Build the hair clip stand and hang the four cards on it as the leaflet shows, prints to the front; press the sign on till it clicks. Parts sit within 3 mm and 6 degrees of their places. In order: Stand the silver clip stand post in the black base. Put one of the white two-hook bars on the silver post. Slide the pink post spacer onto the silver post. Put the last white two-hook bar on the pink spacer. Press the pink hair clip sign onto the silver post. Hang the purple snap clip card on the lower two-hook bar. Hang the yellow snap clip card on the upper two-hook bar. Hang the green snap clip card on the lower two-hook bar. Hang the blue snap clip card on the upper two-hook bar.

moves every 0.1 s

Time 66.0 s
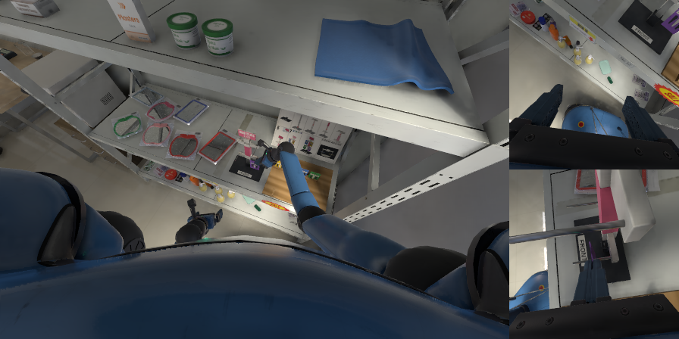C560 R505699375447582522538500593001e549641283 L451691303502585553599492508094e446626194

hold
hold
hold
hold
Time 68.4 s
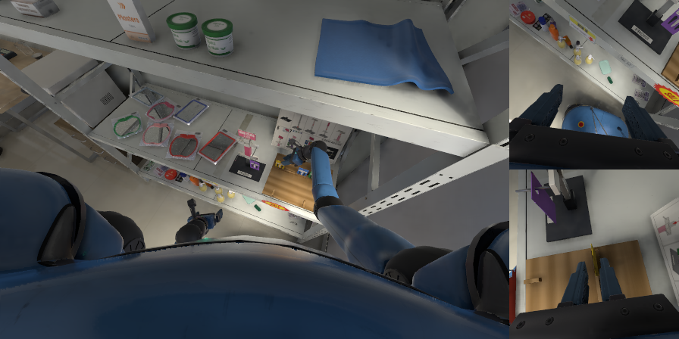C560 R544705380447582522537500593022e563636291 L451691303502585553599492508094e446626194

R498512501
R499506500
hold
hold
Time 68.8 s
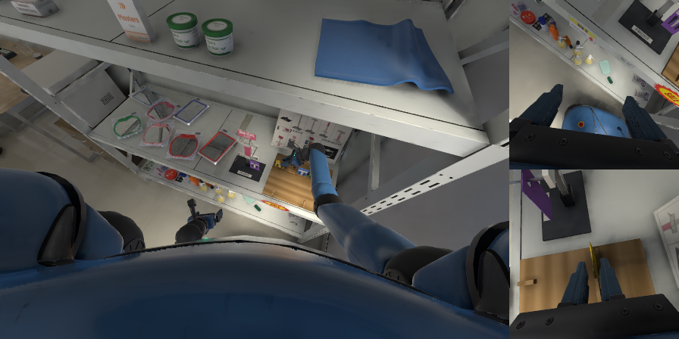C560 R543709380447582522538500593022e563636292 L451691303502585553599492508094e446626194

R500500500500500500478
hold
hold
hold
hold
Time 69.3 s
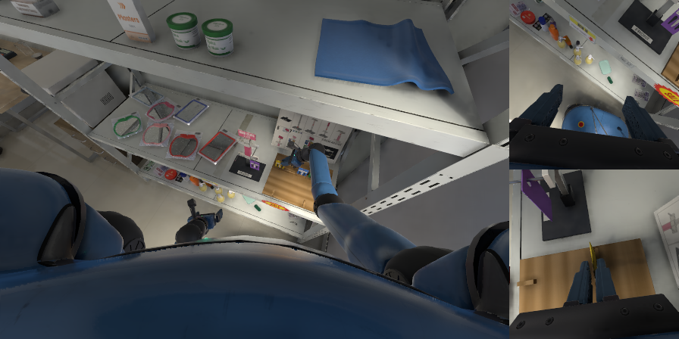C560 R543709380447582522538500593005e563635293 L451691303502585553599492508094e446626194

hold
hold
hold
R500489500
R498478497
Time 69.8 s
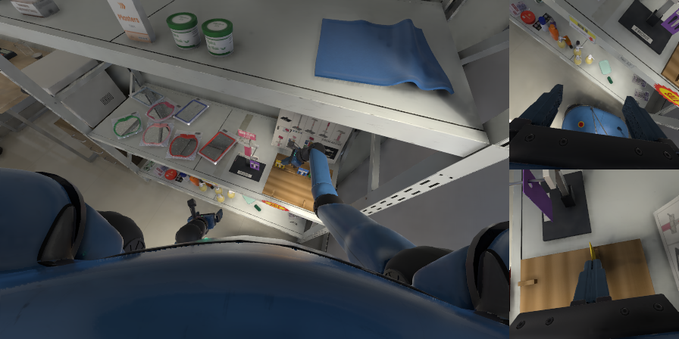C560 R543707380447582522538500593001e563636292 L451691303502585553599492508094e446626194

R492475484
R484476471
R473472469500499500500
R463466474
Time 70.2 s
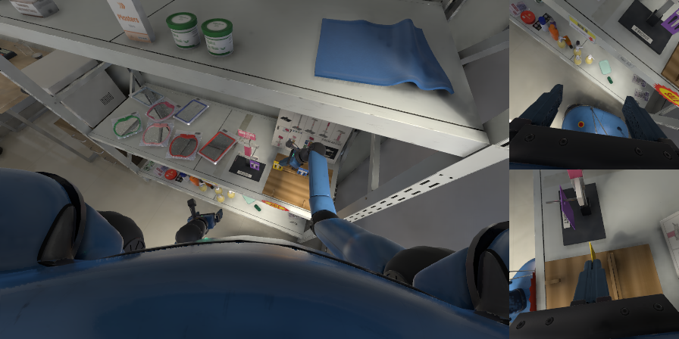C560 R536695371447582522537499593001e559643278 L451691303502585553599492508094e446626194

R456464480
R452465484499500500500
R449468486
R449471486
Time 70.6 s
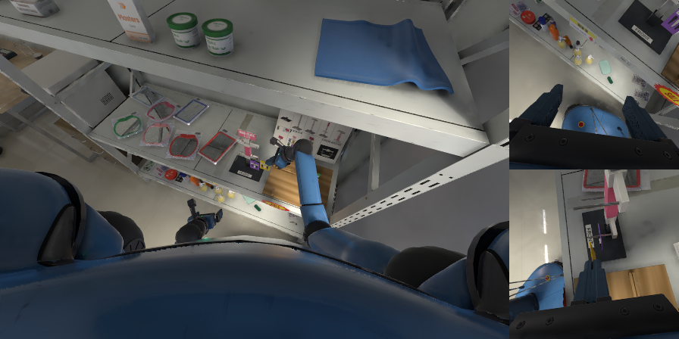C560 R515680363448583522537499593001e553645272 L451691303502585553599492508094e446626194

R455474490
R465478497
R482486508500500502500
R497494515
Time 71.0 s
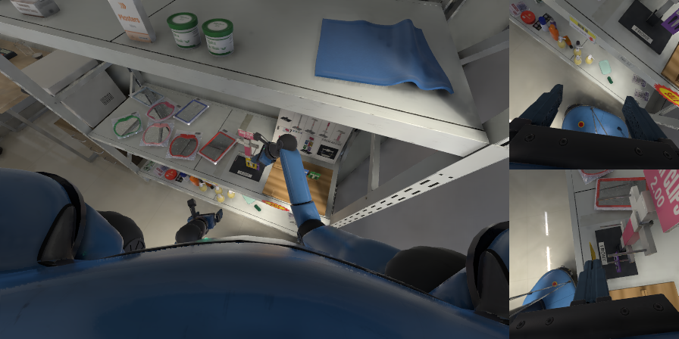C560 R500671362447582522537500593001e549644275 L451691303502585553599492508094e446626194

R503498512
hold
hold
hold
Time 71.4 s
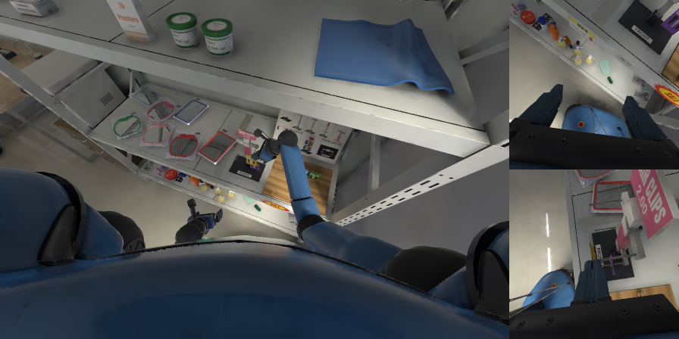C560 R501670365446582521537500593001e548643277 L451691303502585552599492508094e445626194

hold
hold
R502500504
R504501508
